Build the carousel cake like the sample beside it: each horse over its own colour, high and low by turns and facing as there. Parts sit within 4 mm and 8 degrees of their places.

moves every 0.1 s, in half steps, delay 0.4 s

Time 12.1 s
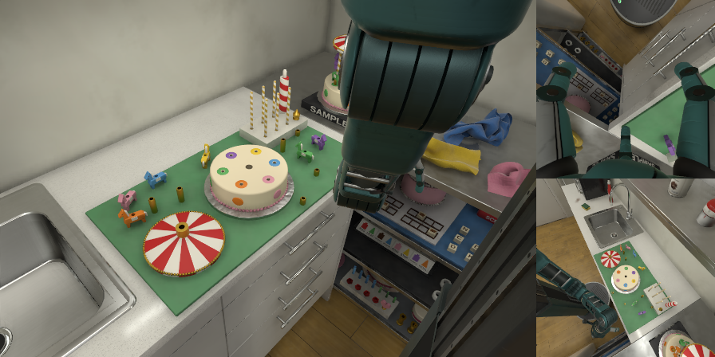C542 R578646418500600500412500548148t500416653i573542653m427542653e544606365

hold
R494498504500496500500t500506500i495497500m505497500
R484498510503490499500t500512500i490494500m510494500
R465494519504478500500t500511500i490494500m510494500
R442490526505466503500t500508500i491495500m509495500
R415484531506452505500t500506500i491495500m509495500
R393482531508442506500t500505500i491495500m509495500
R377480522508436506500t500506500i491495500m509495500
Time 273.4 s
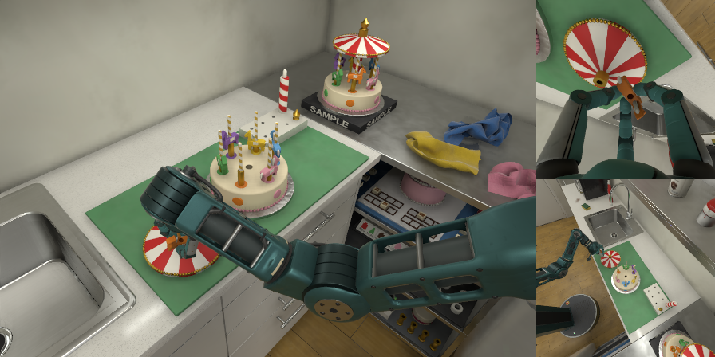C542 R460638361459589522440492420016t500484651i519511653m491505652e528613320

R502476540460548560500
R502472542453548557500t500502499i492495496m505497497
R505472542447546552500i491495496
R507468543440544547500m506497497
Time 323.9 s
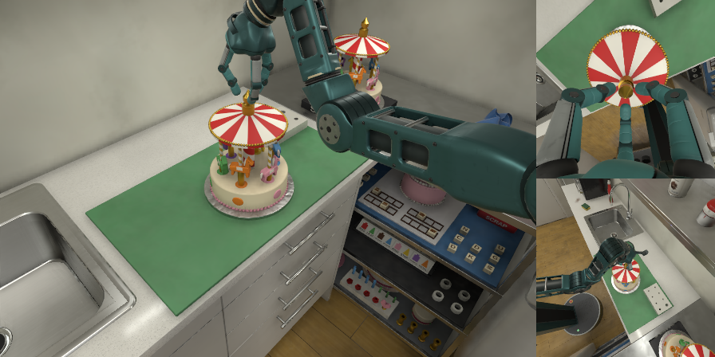C542 R492590422495600502597506477038t500472653i524514652m477513653e537583380

R429486405511476511500i502501500
R426488400511476511500
R424492399510476510500
R425494401508476509500
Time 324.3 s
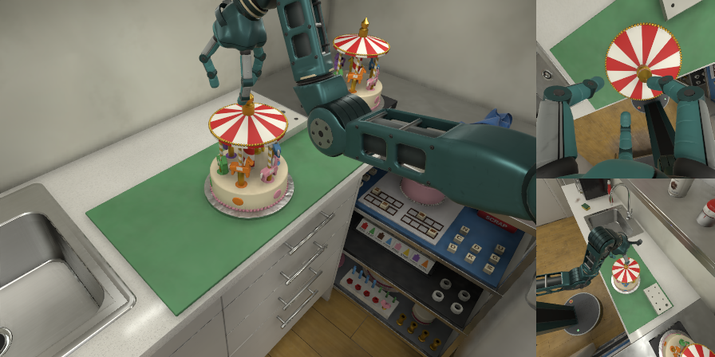C542 R485584413488599507598513483073t500455653i539523652m461522653e533583377

R431500409506478505500
R440506421504482501500
R454514442501488498500
R471520462501494498500
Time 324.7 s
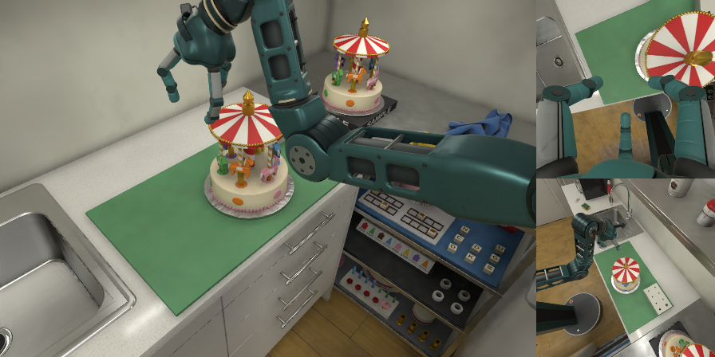C542 R471582395480597512598520499075t500454653i540523652m460523653e524587366

R488516483
R496506495
hold
hold
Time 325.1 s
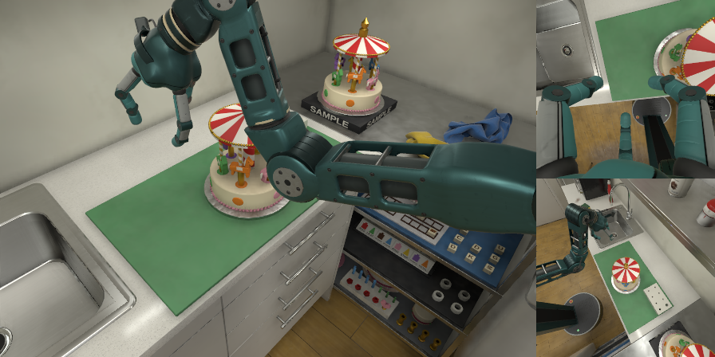C542 R458584378478597513597521513075t500454653i540523652m460523653e516589356

hold
hold
hold
hold
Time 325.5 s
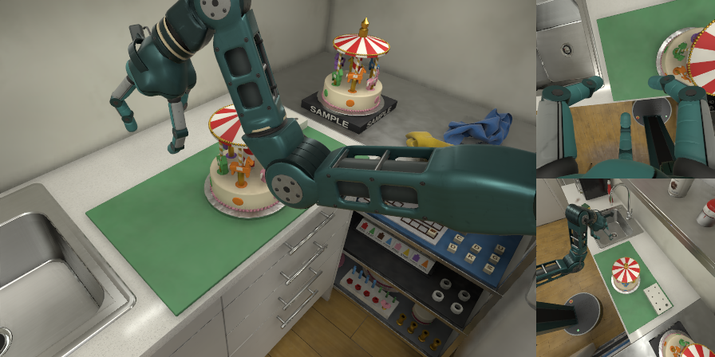C542 R457585376478597513597521513075t500454653i540523652m460523653e515590354

hold
hold
hold
hold
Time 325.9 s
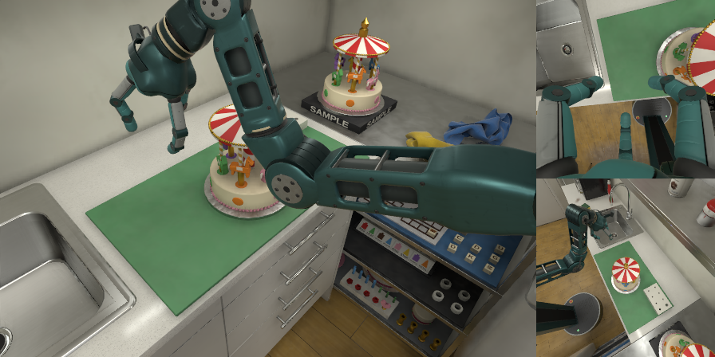C542 R457585376478597513597521513075t500454653i540523652m460523653e516590354

hold
hold
hold
hold
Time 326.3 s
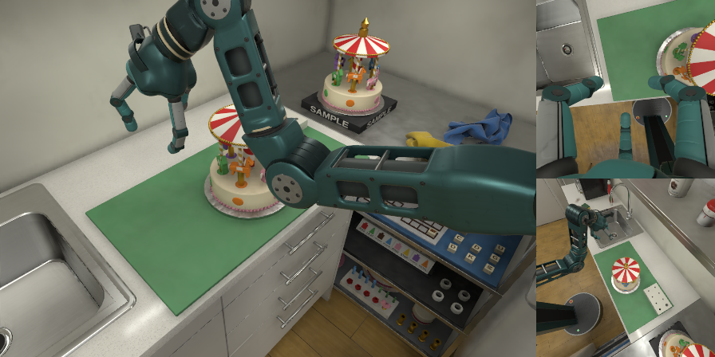C542 R457585376478597513597521513075t500454653i540523652m460523653e516590354

done
